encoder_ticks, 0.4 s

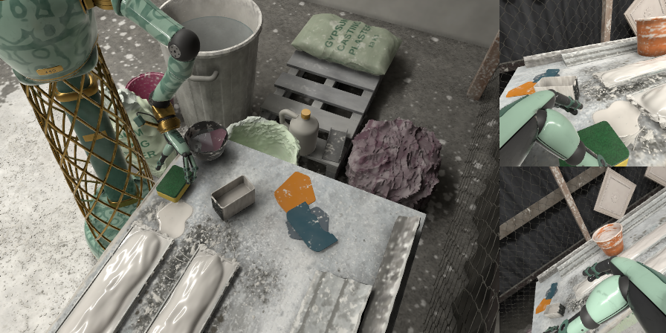R joints 143 59 34 109 -6 -29 18, 407 -97 1210, -22 91 -35, 95 13 -27, 81, tips 13 -10 103, 18 89 104, 3 90 105. L joints 74 38 19 108 -21 75 28, 349 223 844, 43 -44 -79, -71 -71 0, 81, tips 13 10 103, 18 -89 104, 3 -90 105. Torso joints 802. Camera 1077 211 1789, -58 18 -80, 32 95 -2
3674,2717,2433,3288,1976,1714,2249,81,13,-10,103,18,89,104,3,90,105,2885,2475,2267,3280,1809,2904,2361,81,13,10,103,18,-89,104,3,-90,105,802

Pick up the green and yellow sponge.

3674,2717,2433,3288,1976,1713,2249,81,13,-10,103,18,89,104,3,90,105,2843,2460,2282,3235,1797,2906,2383,81,13,10,103,18,-89,104,3,-90,105,802
